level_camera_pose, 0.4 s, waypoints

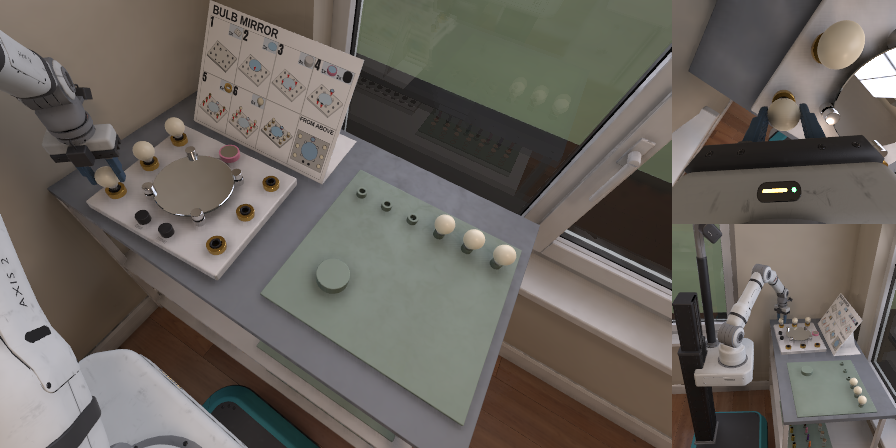R -443 592 498, 0 100 1, 97 0 23, 44. Base. Camera 671, 7 82 56, 100 -8 0
R389648375500600501597500523044 B500500500

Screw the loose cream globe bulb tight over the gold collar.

R389648375500600501600500493034
